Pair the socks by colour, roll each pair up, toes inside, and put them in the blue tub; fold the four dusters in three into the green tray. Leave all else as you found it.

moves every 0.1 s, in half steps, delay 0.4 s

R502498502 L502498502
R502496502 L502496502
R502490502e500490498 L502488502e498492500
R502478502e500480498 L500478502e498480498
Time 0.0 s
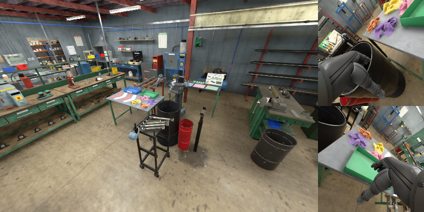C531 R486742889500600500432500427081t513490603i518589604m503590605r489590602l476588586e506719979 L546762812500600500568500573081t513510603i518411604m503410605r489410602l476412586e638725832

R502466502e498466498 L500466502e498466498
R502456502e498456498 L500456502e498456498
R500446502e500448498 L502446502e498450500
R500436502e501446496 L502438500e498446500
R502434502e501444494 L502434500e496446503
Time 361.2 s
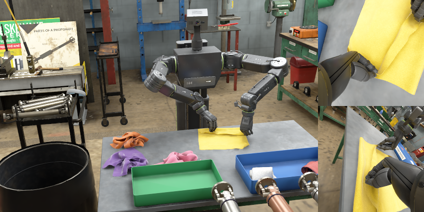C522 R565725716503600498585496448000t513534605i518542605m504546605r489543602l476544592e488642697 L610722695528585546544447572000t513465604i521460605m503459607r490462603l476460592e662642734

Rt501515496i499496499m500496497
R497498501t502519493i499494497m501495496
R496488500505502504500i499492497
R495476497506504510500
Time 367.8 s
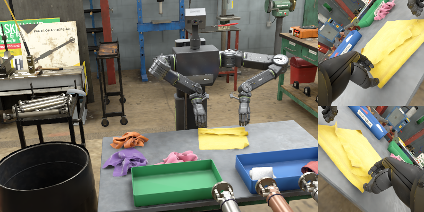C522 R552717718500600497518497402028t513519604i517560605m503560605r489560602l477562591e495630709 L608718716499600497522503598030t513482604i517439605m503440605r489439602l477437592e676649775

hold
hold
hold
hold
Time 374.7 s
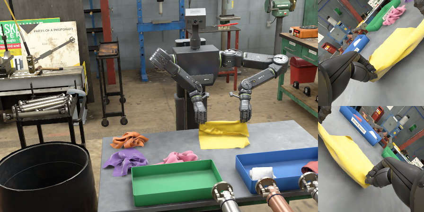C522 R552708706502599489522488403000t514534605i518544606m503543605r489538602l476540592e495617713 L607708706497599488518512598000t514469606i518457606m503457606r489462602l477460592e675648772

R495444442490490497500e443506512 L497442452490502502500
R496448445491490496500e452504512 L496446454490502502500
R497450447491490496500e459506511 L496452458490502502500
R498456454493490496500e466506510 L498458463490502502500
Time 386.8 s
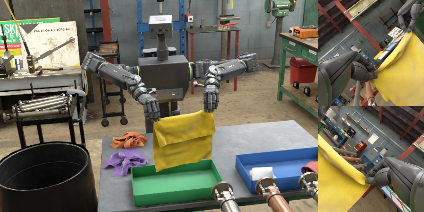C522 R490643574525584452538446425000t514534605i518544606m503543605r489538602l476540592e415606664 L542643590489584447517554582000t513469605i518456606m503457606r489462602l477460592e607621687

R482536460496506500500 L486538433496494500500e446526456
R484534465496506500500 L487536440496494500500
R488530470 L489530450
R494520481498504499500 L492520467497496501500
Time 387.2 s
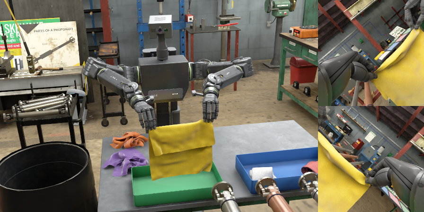C522 R486648564523583449533444424000t514534605i518544606m503543605r489538602l476540592e417611660 L540648575490583446515555582000t513469605i518456606m503457606r489462602l477460592e598623678

hold
hold
R500496504 L500498504
hold
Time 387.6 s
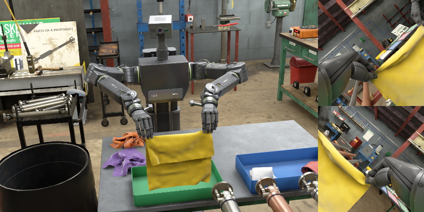C522 R483654558521582447531443424000t514534605i518544606m503543605r489538602l476540592e419618657 L538654565491582444512557581000t513469605i518456606m503457606r489462602l477460592e590627671

hold
hold
hold
hold
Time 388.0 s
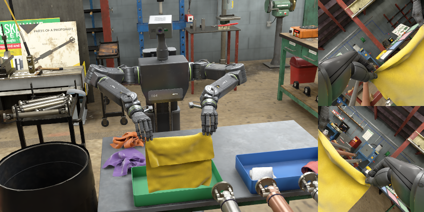C522 R483655557521582447530443424000t514534605i518544606m503543605r489538602l476540592e419619656 L537655564491582443511557581000t513469605i518456606m503457606r489462602l477460592e588629669

hold
hold
hold
hold
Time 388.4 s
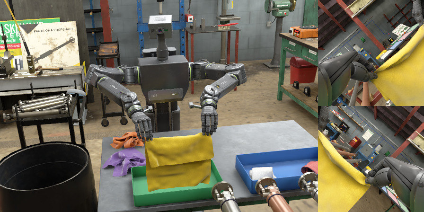C522 R483655557521582447530443424000t514534605i518544606m503543605r489538602l476540592e419619656 L537655563491582443511557581000t513469605i518456606m503457606r489462602l477460592e588629669

hold
hold
hold
hold
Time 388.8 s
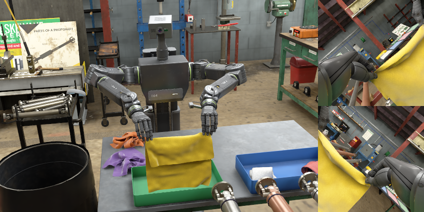C522 R483655557521582447530443424000t514534605i518544606m503543605r489538602l476540592e419619656 L537655563491582443511557581000t513469605i518456606m503457606r489462602l477460592e588629669

hold
hold
hold
hold
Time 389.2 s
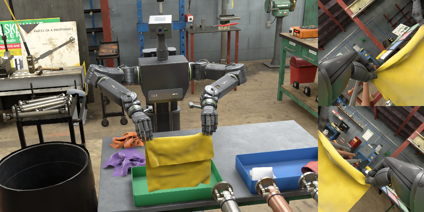C522 R483655557521582447530443424000t514534605i518544606m503543605r489538602l476540592e419619656 L537655563491582443511557581000t513469605i518456606m503457606r489462602l477460592e588629669

hold
hold
hold
hold
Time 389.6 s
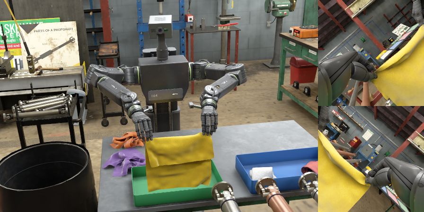C522 R483655557521582447530443424000t514534605i518544606m503543605r489538602l476540592e419619656 L537655563491582443511557581000t513469605i518456606m503457606r489462602l477460592e588629669

hold
hold
hold
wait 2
R500514504504500502500e511498496 L500514504503500499500
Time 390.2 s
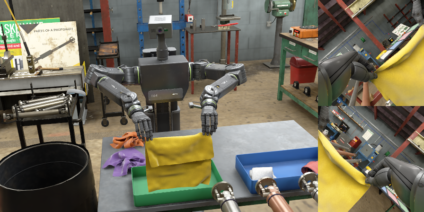C522 R483655557521582447530443424000t514534605i518544606m503543605r489538602l476540592e419619656 L537655563491582443511557581000t513469605i518456606m503457606r489462602l477460592e588629669

R499530506505500503500e512502495 L500530504505500498500
R499542511507500504500 L500542509508500497500
R499546515509500504500 L500546513510500498500
R498544521512500503500 L498544521510500498500
R497542530512500503500 L497540530512500499500
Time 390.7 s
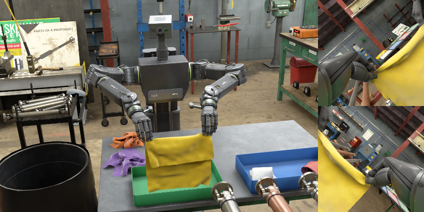C522 R483656557521582447531443423000t514534605i518544606m503543605r489538602l476540592e420619656 L537656564492582444512557582000t513469605i518456606m503457606r489462602l477460592e588629669

R494538544513500504500 L494538544512500497500
R493538555513500506500 L493536555514500498500e517498511
R494536562513500506500 L492536563514500498500e521498512
R493538564513500506500e471510510 L492538563514500498500e518498513
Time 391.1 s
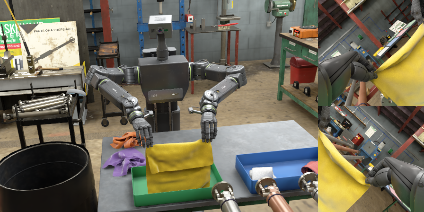C522 R482664559519586452532448420000t514534605i518544606m503543605r489538602l476540592e420620656 L537664566493586449512552585000t513469605i518456606m503457606r489462602l477460592e588631669

R493540564513500504500 L493540564514500498500
R494542562513500504500 L493542561514500498500
R493542559513498504500 L493542559514500498500
R495542560513498506500 L493542559514502498500
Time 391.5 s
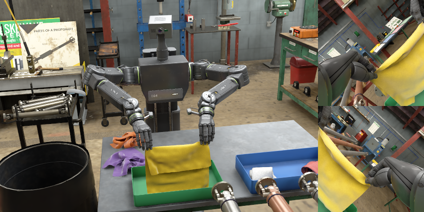C522 R481671568516589458533455417000t514534605i518544606m503543605r489538602l476540592e416620657 L536671575494589456513545588000t513469605i518456606m503457606r489462602l477460592e591632671

R494542557513500506500 L494542557512500497500
R494542557513500506500 L495542556512500497500
R494540553512500503500 L494540553512500499500e510506507
R496540549510500503500e492508503 L494538548512500499500
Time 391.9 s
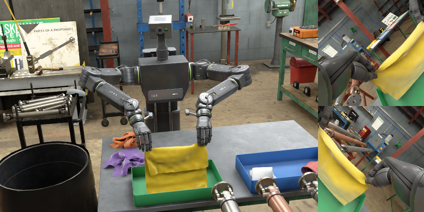C522 R480678579514593465534462414000t514534605i518544606m503543605r489538602l476540592e410622659 L535678585495593463513538592000t513469605i518456606m503457606r489462602l477460592e595633673

R496538545510500503500 L493536546510500498500
R497534543509500504500 L495534542510500498500
R497532538507500504500 L497532538
R497528534507500504500 L497528534507500499500
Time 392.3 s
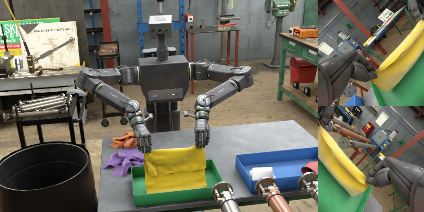C522 R479686588511595471535469412000t514534605i518544606m503543605r489538602l476540592e407624661 L534686595496595469514531594000t513469605i518456606m503457606r489462602l477460592e598635675

R498518523e493516501 L498518523
Re496510500 L498508513
hold
hold
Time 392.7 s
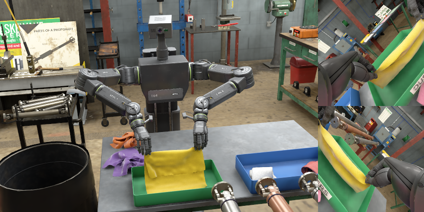C522 R478692595509597476536474410000t514534605i518544606m503543605r489538602l476540592e405625662 L533692601497596474514526595000t513469605i518456606m503457606r489462602l477460592e599636676

hold
hold
hold
R501502489 L501502489
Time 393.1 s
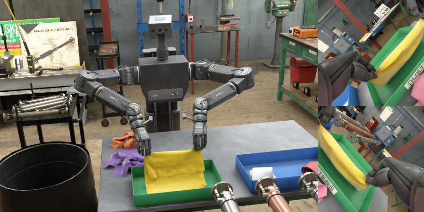C522 R478694597509597478536476410000t514534605i518544606m503543605r489538602l476540592e404627662 L533694603497597476514525596000t513469605i518456606m503457606r489462602l477460592e600637676

R502506477498500499500 L502506477
R504512464 L504512464499500502500
R504516460496500498500 L504514460
R506518456 L505518458497500501500
R507520454 L506522456
R508526453 L507526454
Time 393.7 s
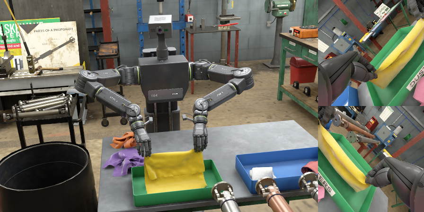C522 R478694595509597478536476410000t514534605i518544606m503543605r489538602l476540592e405628661 L533694601497597476514525596000t513469605i518456606m503457606r489462602l477460592e599637676

R506532452e541520475 L508532453e468518478
R506536452498502499500e544524475 L507536450499498502500e466520479
R505540453 L506540452
R507540454498504499500 L505542453498496499500
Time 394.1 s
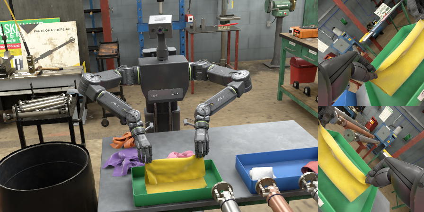C522 R479698586510597477536475410000t514534605i518544606m503543605r489538602l476540592e409630658 L534698593496597475514525596000t513469605i518456606m503457606r489462602l477460592e596640673

R506542456497506501500 L506544456498494499500
R504542460499506502500 L506544461498494499500
R504542464499506502500 L507542463498494499500
R504542469 L504542469
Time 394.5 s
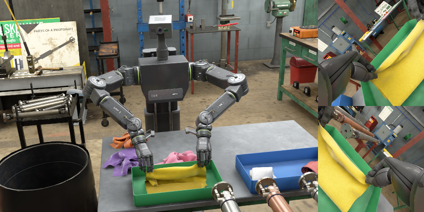C522 R480705578510597476535474410000t514534605i518544606m503543605r489538602l476540592e415634654 L535705584496597475513525596000t513469605i518456606m503457606r489462602l477460592e591643670

R504540473 L504540473
R503538479498502499500 L502538479
R502532483 L501534485
R502522492 L502520492
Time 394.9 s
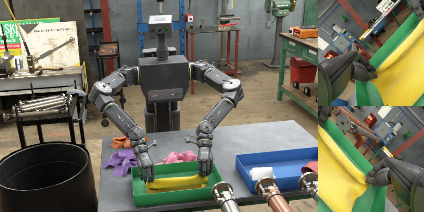C522 R481713570508597476532475409000t514534605i518544606m503543605r489538602l476540592e424642651 L536713576497597475510525596000t513469605i518456606m503457606r489462602l477460592e583650666

L501510498
hold
hold
hold
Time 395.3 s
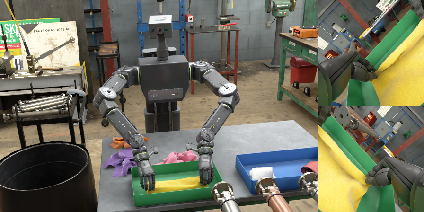C522 R482719566509597476531474409000t514534605i518544606m503543605r489538602l476540592e428646650 L536719573497597475510526596000t513469605i518456606m503457606r489462602l477460592e579654665

hold
hold
hold
hold
L503498504
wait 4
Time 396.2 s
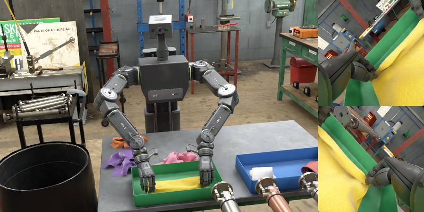C522 R482720566508597475531474409000t514534605i518544606m503543605r489538602l476540592e428647650 L536720572498597474510526596000t513469605i518456606m503457606r489462602l477460592e578655665

R500504500498502499500 L499502502499496502500
R499508497498504499500 L500508500499494502500
R499514497498506499500 L501512498497492501500
R499512497498506499500 L501512498
R499508497 L500508500497496501500e487504496
Le489502495
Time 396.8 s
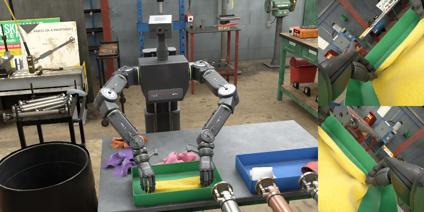C522 R482720566509596475531474409000t514534605i518544606m503543605r489538602l476540592e428648650 L537720572498597474509526596000t513469605i518456606m503457606r489462602l477460592e578655665

hold
hold
hold
R500498504497500501500t501516494i499491497m500497499r500502500l500502500 L502500501496500498500t501483494i499509497m501503498r500498500l499498500
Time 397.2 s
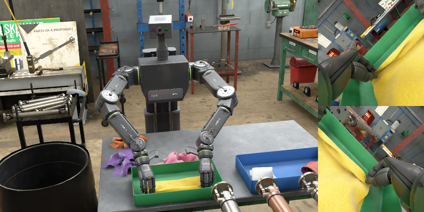C522 R482722565508596474528473408000t514534605i518544606m503543605r489538602l476540592e429650650 L537722571498596473505527596000t513469605i518456606m503457606r489462602l477460592e577657665

R502498505496500500500t500505497i499500499m500504500r499509501l499508501 L502500501495500497500t500493497i499500499m500497499r500495500l497493501
R502498505492500498500t499492499i499509500m500510500r499515501l499516501 L502498501492500498500t499505499i499494499m500490500r499486501l499487501
R501498503490500497500t499488499i499512500m500513500r500513500l500515500 L500496500489500499500t499509499i499487499m500490499r500486500l501483500
R501498503487500496500t500487500i500510498r501507499 L500496500487500500500t499511499i500488499m500490499r501491500
R500498500485500495500t500493500i500507499r501506499l501505499 L500498500485500499500t500507500m500495500r501493499l501494499
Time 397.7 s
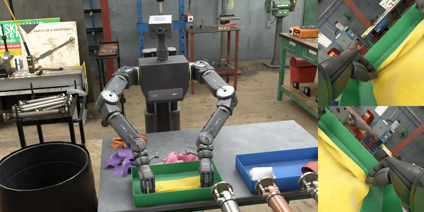C522 R481722564508596474528472408000t514534605i518545606m503543605r489538602l477540592e429651650 L537722571498596472505528596000t513469605i518456606m503456606r489462602l477460592e577657665

R499496497483500494500i500503499l501503500e492530507 L501496498484500501500t500502500i500497500l500498499
R499494493482500496500i500501500 L503494495484500501500r500496500l500499500
R500492491484500497500 L504492493484500501500
R501488489487500496500 L503490490486500502500
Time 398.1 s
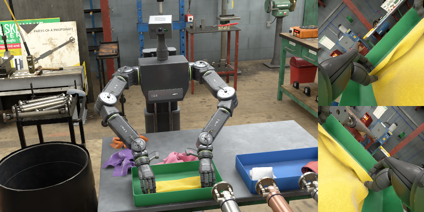C522 R482722564509595469527467410018t513524604i517554606m503555605r489553602l476556592e427654651 L537722570499594467505533594018t513476604i518446605m503445605r489448603l477443592e578659666

R501484489490500497500 L503486490488500501500
R500478491492500498500 L503478490
R501470494496500498500 L501470494
R500462496502500501500 L502462496502500501500
